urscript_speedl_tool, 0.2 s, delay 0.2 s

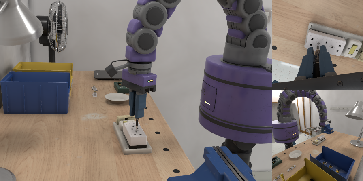R 22 327 845, 0 100 0, -63 0 78, 14. Base. Camera 443, 2 29 96, 100 -6 0

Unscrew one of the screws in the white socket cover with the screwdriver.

speedl(in_tool([-0.002, 0.009, 0.013, 0.00, 0.00, 0.00]), a=5)
rq_move(244)
set_base([0.000, 0.000, 0.00])
